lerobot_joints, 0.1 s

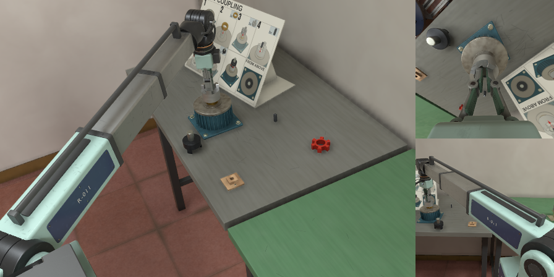R joints 58 96 214 172 0 -96 -109, 494 -714 148, 0 -1 -100, 78 -63 1, 7. Torso joints 663. Base. Camera -673 -97 975, 70 -35 -62, -53 -84 -13
{"j1.pos": 58.0, "j2.pos": 96.1, "j3.pos": 214.5, "j4.pos": 172.3, "j5.pos": -0.2, "j6.pos": -95.8, "j7.pos": -109.1, "grip.pos": 7, "t1.pos": 663.0, "forward.pos": 0.0, "left.pos": 0.0, "turn_left.pos": 0.0}

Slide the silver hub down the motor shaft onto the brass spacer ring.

{"j1.pos": 58.1, "j2.pos": 94.3, "j3.pos": 214.4, "j4.pos": 172.4, "j5.pos": 0.1, "j6.pos": -94.5, "j7.pos": -109.1, "grip.pos": 9, "t1.pos": 661.7, "forward.pos": 0.0, "left.pos": 0.0, "turn_left.pos": 0.0}
